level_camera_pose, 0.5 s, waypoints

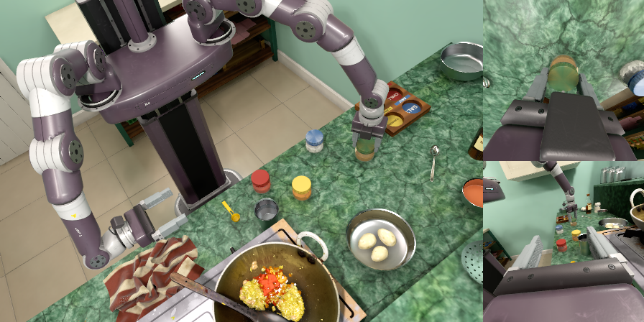R -312 813 475, 85 1 52, 52 0 -85, 86. L 245 990 749, 0 100 0, -90 0 44, 58. Base. Camera 1050, -13 80 59, 99 16 0
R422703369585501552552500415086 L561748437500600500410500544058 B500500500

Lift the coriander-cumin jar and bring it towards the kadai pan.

L551731430500600499416501554048
